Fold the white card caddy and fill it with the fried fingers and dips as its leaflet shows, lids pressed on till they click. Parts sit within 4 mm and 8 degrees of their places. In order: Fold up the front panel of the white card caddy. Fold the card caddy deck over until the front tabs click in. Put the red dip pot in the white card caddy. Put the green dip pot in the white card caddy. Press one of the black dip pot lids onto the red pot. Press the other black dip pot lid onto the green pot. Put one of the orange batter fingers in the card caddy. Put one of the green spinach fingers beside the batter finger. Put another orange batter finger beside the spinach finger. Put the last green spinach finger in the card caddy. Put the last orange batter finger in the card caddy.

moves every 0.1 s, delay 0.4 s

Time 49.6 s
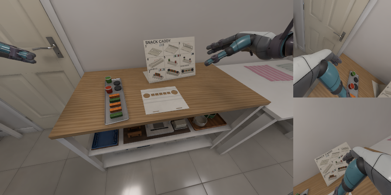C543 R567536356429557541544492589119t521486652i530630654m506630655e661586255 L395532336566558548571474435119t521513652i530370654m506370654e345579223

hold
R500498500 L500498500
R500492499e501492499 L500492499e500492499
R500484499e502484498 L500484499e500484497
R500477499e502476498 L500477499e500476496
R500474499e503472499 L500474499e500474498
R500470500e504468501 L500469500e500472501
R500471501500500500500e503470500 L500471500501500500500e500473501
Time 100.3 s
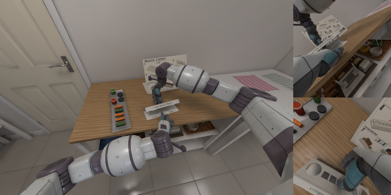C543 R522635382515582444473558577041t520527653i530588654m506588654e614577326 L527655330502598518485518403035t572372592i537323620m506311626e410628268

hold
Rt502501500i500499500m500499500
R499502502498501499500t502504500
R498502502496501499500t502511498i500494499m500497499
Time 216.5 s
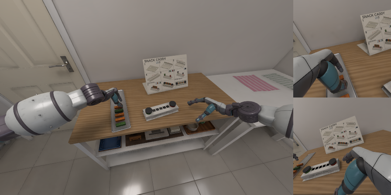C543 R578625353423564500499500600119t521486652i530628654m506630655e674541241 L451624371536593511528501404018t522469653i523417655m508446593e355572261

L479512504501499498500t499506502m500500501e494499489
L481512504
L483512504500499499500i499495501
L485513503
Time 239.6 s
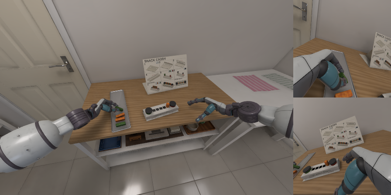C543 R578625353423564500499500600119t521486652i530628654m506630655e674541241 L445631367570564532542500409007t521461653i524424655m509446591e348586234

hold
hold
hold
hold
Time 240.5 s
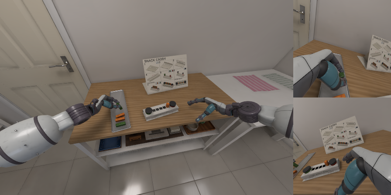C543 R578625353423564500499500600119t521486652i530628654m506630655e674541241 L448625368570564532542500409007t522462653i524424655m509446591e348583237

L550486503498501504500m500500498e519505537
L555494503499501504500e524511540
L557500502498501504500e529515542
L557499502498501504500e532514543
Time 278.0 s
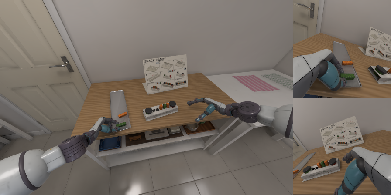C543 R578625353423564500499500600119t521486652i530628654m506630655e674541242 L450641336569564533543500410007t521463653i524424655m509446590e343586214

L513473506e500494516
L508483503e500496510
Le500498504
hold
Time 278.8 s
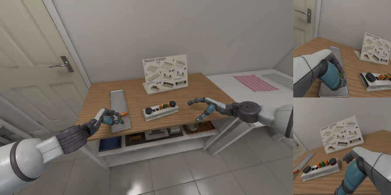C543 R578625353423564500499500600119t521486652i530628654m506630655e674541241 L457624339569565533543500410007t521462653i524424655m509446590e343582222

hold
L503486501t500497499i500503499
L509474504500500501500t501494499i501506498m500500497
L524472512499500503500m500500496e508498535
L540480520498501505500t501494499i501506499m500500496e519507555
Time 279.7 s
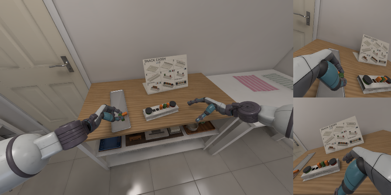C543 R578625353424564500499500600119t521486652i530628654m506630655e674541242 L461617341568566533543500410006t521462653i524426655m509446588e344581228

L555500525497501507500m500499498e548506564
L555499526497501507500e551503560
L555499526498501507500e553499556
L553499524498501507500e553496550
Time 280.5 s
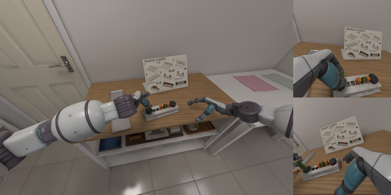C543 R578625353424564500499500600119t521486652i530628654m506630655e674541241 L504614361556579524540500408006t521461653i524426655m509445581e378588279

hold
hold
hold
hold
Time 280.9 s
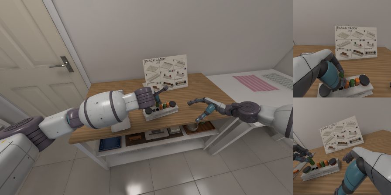C543 R578625353423564500499500600119t521486652i530628654m506630655e673541241 L519614367551583521538500408006t521461653i524426655m509445581e393586292

hold
hold
hold
hold
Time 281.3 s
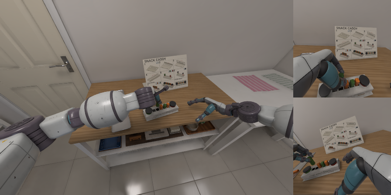C543 R578625353424564500499500600119t521486652i530628654m506630655e674541242 L519614367551583522538501408006t521461653i524426655m509445581e393587292

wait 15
L500502500
L500508499500499498500
L499515499500499496500
L499520499500499496500e496514490
L499521500e497511492
L500519500e499509494
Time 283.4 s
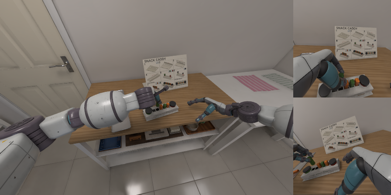C543 R578625353423564500499500600119t521486652i530628654m506630655e674541241 L519614367551583522538501408006t521461653i524426655m509445581e393587292

L500516500
hold
L499503499
hold
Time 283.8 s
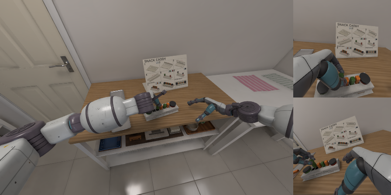C543 R578625353424564500499500600119t521486652i530628654m506630655e674541242 L519621367554581522539499408006t521461653i524426655m509445581e393592289

hold
hold
hold
hold
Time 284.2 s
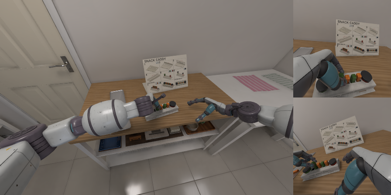C543 R578625353423564500499500600119t521486652i530628654m506630655e674541242 L519625367554581523540499408006t521461653i524426655m509445581e393594288

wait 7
Lt502494499
hold
hold
hold
hold
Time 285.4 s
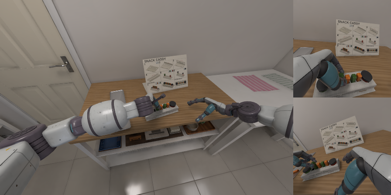C543 R578625353423564500499500600119t521486652i530628654m506630655e674541242 L519625367554581523540499408006t521461653i524426655m509445581e392594287

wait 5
L500511500
L500520500t500496499i500504499
L500518500t500499500i500501500e500507496
Lt500501500i500499500
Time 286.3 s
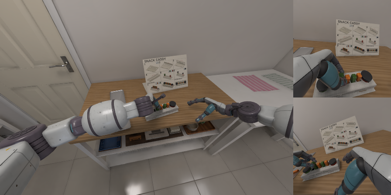C543 R578625353423564500499500600119t521486652i530628654m506630655e674541242 L519625367554581523540499408006t522461653i524426655m509445581e392594287

hold
Lt500501500i500499500
Lt500501500i500499500
Lt500503500i499497500
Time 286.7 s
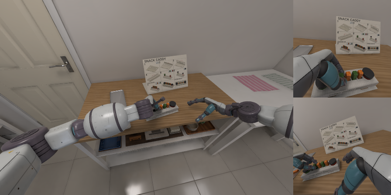C543 R578625353423564500499500600119t521486652i530628654m506630655e674541242 L519631367554581522540499408006t522461653i524425655m509445581e393597286

Lt500506500i499493500m500500503
Lt500505500m500501506
Lt500502500m500499505
Lt500499500m500498505
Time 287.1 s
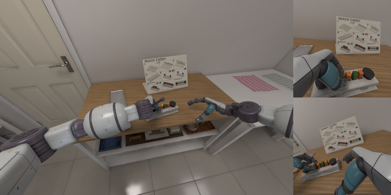C543 R578625353423564500499500600119t521486652i530628654m506630655e674541242 L519631367554581523540499408009t522463654i524424655m509445581e393596286

Lm500500503
Lm500500503
Lm500500502
Lm500500502
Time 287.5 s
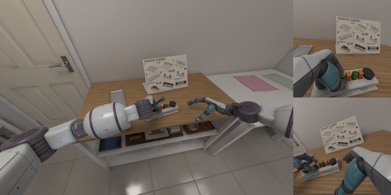C543 R578625353423564500499500600119t521486652i530628654m506630655e674541242 L519631367554581523540499408017t522468654i523417655m509445586e393596286

hold
Lm500501502
hold
hold
Lm500501501
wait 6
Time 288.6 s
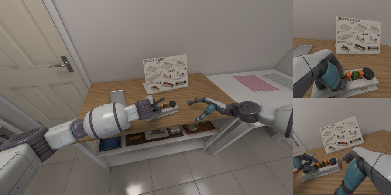C543 R578625353423564500499500600119t521486652i530628654m506630655e674541242 L519631367554581523540499408015t522467654i523417655m509446593e393596286

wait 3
L500488500
L497477499
L483474497501499498500e482488495
L465483493502498497500e468492481
L452492490503497495500e458497467
L447498489503496494500e456501459
L445503488503496494500e456501454
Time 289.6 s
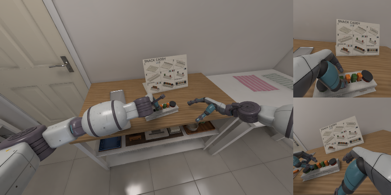C543 R578625353423564500499500600119t521486652i530628654m506630655e674541241 L518625367555581523540499408015t522467654i523417655m509446593e392595287

L445503489503496495500e458499452
L446503489503496495500e461497451
L446503489503496494500e463495450
L447506489502496494500e466494450
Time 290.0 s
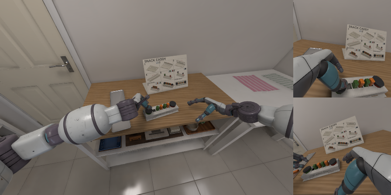C543 R578625353423564500499500600119t521486652i530628654m506630655e674541242 L499622363558576529544500410015t522467654i523417655m509446593e377593276

L448507490502496495500e470492452
L452509490502497496500e475492455
L455515491502498497500e479493457
L460518492502498497500e484494463
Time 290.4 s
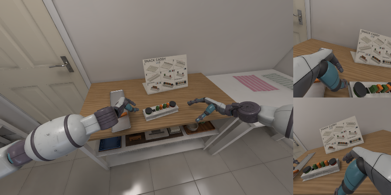C543 R578625353423564500500500600119t521486652i530628654m506630655e674541241 L476623359562570536549501413015t522467654i523417655m509446593e361592256

L464521493
L470522494
L476519496
L486513497
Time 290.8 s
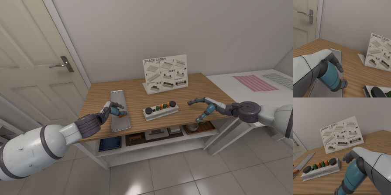C543 R578625353423564500499500600119t521486652i530628654m506630655e674541242 L457627356564566540553500415015t522467654i523417655m509446593e350589237

L495505499
hold
hold
hold
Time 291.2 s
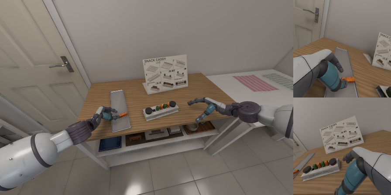C543 R578625353423564500499500600119t521486652i530628654m506630655e674541242 L446635354564565541553500415015t522467654i523417655m509446593e346587226

hold
hold
hold
hold
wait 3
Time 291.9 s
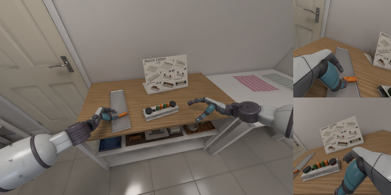C543 R578625353423564500499500600119t521486652i530628654m506630655e674541242 L445636354564565541554500416015t522467654i523417655m509446593e346587225

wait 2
L503508501
L507515502
L511516504500499499500
L512509506e507510510
L509504504500500500500e504504508
hold
Lt499500500
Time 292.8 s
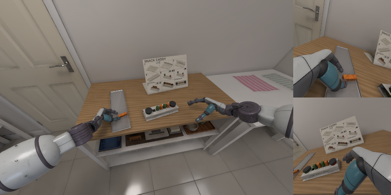C543 R578625353424564500499500600119t521486652i530628654m506630655e674541242 L447640354564565541554500416015t522467654i523417655m509446593e347590226

Lt499497500i500504500
Lt499494500i500507500
Li500507500
Lt499494499i501506499
Lt499498499m500500499
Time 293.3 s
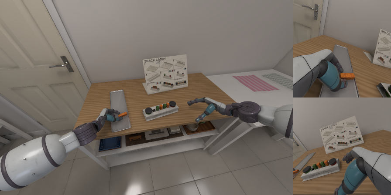C543 R578625353423564500499500600119t521486652i530628654m506630655e674541242 L450641355564564541554500416015t522467654i523417655m509446593e349592229

Lt499498499
Lm500500498
hold
hold
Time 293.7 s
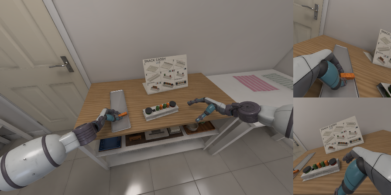C543 R578625353423564500499500600119t521486652i530628654m506630655e674541242 L450641355565564541554500416007t522462654i523423655m509446593e349592229

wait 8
L501491501
L504482503
L508474505
L512471507
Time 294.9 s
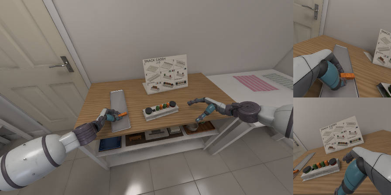C543 R578625353423564500499500600119t521486652i530628654m506630655e674541242 L450641355565564541554500416006t522462653i524424655m509446591e349592229

L513470508e501491518
L512473507e501490517
L507483504
hold
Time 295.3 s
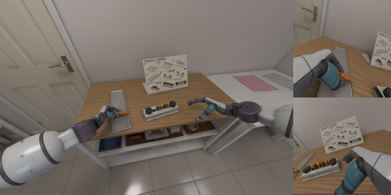C543 R578625353423564500499500600119t521486652i530628654m506630655e674541242 L452634357565564541554500416006t521461653i524424655m509446591e349591230

hold
L500500500
hold
hold
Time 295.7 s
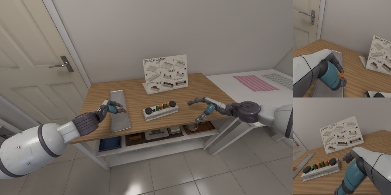C543 R578625353423564500499500600119t521486652i530628654m506630655e674541241 L456625359564564541554500416006t521462653i524424655m509446591e349588236

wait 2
L502489500t501497499i500503499m500500499
L506478501t502496499i501504499m500500497
L518472503499501502500
L533477504498503504500i500504499m500500497e511494534
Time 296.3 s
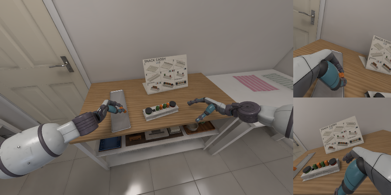C543 R578625353423564500499500600119t521486652i530628654m506630655e674541242 L456625359565564541554500416006t521462653i524424655m509446591e349588236

L545485506498504505500m500500497e519498544
L550494507497505505500e525503547
L552499506497505506500e530506547
L552499506497505506500e532505547
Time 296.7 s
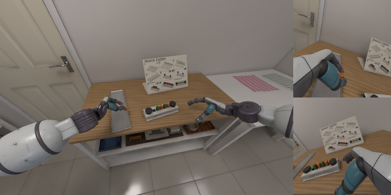C543 R578625353424564500499500600119t521486652i530628654m506630655e674541242 L459618359564565541554500416006t522461653i524425655m509446589e350586240

L552498506498504506500e535503546
L552500506497504505500e537502545
L551499507497504505500e538499542
L548500506497504505500e538499539
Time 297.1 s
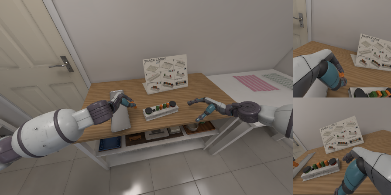C543 R578625353424564500499500600119t521486652i530628654m506630655e674541241 L478614361562571534548500412006t522461653i524425655m509446586e359587258

L540498505498504505500e532497532
L530500503498503504500e525498523
L516499502e514498512
hold
